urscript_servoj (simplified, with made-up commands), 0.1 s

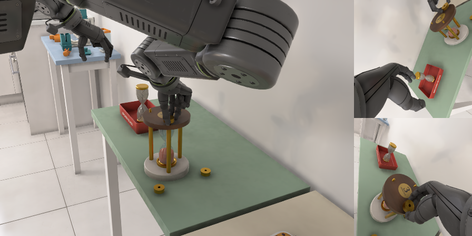R joints 59 55 -97 128 19 -61 72, 412 -135 173, 0 0 -100, 95 33 0, 20, tips 10 22 105, 20 56 105, 5 53 105, -9 36 47, -18 35 43. L joints 67 69 -93 133 30 -55 36, 437 207 245, 20 24 -95, -77 64 0, 50, tips 13 -7 105, 20 -71 106, 5 -70 105, -8 -34 56, -18 -32 50. Torso joints 930. Base. Camera -127 -685 533, 65 63 -42, 70 -71 1
right: servoj([1.0270, 0.9657, -1.6847, 2.2277, 0.3361, -1.0584, 1.2592])
right: rq_move(190)
right: set_thumb([0.010, 0.022, 0.105])
right: set_index([0.020, 0.056, 0.105])
right: set_middle([0.005, 0.053, 0.105])
right: set_ring([-0.009, 0.036, 0.047])
right: set_little([-0.018, 0.035, 0.043])
left: servoj([1.1739, 1.2051, -1.6179, 2.3254, 0.5254, -0.9654, 0.6270])
left: rq_move(95)
left: set_thumb([0.013, -0.007, 0.105])
left: set_index([0.020, -0.071, 0.106])
left: set_middle([0.005, -0.070, 0.105])
left: set_ring([-0.008, -0.034, 0.056])
left: set_little([-0.018, -0.032, 0.050])
set_torso([0.930])
set_base([0.000, 0.000, 0.0000])

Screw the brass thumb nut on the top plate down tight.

right: servoj([1.0419, 0.9755, -1.6784, 2.2508, 0.3570, -1.0732, 1.2512])
right: rq_move(181)
right: set_thumb([0.010, 0.021, 0.105])
right: set_index([0.020, 0.058, 0.105])
right: set_middle([0.005, 0.056, 0.105])
right: set_ring([-0.009, 0.035, 0.047])
right: set_little([-0.018, 0.035, 0.042])
left: servoj([1.1737, 1.2055, -1.6179, 2.3263, 0.5247, -0.9657, 0.6275])
left: set_thumb([0.013, -0.008, 0.105])
left: set_index([0.020, -0.070, 0.105])
set_base([0.000, 0.000, -0.0001])
